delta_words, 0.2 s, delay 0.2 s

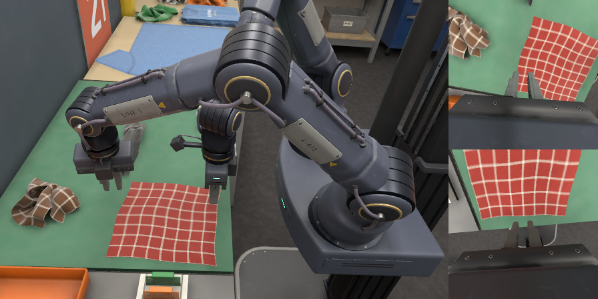R 20 604 598, 0 100 0, -1 0 100, 16. L -208 564 576, -1 98 20, 99 -3 16, 17. Base. Camera 1443, 5 61 79, 100 -7 0

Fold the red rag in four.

R down 16 tipaway 0 open 31 L down 16 away 6 tipnear 2 ccw 17 tipright 2 open 31 B500500500
